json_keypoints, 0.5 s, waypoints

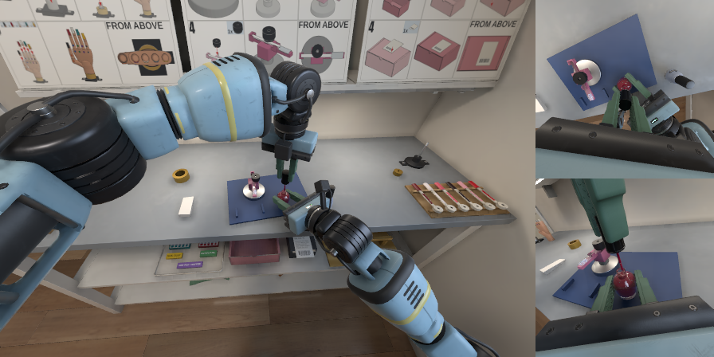R 575 -54 811, 79 53 -30, 56 -83 1, 34. L 574 -57 898, 0 0 -100, -43 -90 0, 19. Base. Head -1 43. Camera 227 -2 1210, 73 -2 -68, -3 -100 0
{"right": {"points": [480.1, -117.8, 846.9, 560.3, -31.6, 811.0, 590.6, -76.7, 811.4]}, "left": {"points": [573.8, -57.2, 1018.4, 565.4, -74.3, 898.4, 582.0, -39.5, 898.5]}, "base": [0.0, 0.0, 0.000], "head": [-0.026, 0.752]}

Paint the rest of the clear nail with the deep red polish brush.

{"right": {"points": [480.1, -116.8, 843.6, 564.3, -37.2, 806.6, 586.2, -70.2, 806.7]}, "left": {"points": [550.6, -35.4, 1025.9, 557.9, -54.2, 906.8, 569.8, -29.3, 906.8]}, "base": [-0.2, 0.1, -0.001], "head": [-0.027, 0.749]}
